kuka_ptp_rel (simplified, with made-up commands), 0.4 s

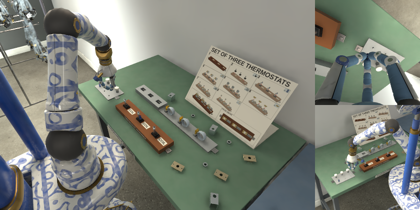R joints -63 30 -5 98 7 49 -46, 301 426 924, -1 7 -100, -18 98 7, 6, tips 0 -11 146, 9 5 146, -10 5 146. Torso joints 513. Base. Camera 124 -490 1559, 34 68 -65, 89 -46 -2

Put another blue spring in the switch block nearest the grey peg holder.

PTP_REL {A1 10.29, A2 -11.39, A3 0.61, A4 13.77, A5 2.83, A6 -3.96, A7 -12.32}
GRIP(0.0)
